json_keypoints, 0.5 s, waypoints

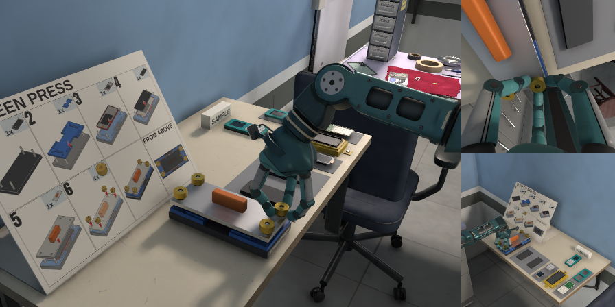R 482 124 901, -1 -1 -100, -58 -82 1, 26, tips 0 -24 152, 19 11 152, -16 9 151. Base. Camera 81 675 1392, 61 -62 -49, -70 -71 3
{"arm": {"points": [483.4, 125.0, 1021.3, 495.3, 143.0, 901.0, 468.7, 105.4, 901.6], "thumb": [0.0, -23.5, 151.8], "index": [18.6, 10.8, 152.2], "middle": [-16.4, 9.5, 150.9]}, "base": [0.0, 0.0, 0.000]}

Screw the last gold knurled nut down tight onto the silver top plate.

{"arm": {"points": [484.9, 125.0, 1021.9, 471.2, 145.0, 901.8, 498.6, 104.2, 901.9], "thumb": [0.0, -23.4, 151.7], "index": [19.7, 11.0, 151.6], "middle": [-18.3, 10.6, 151.0]}}
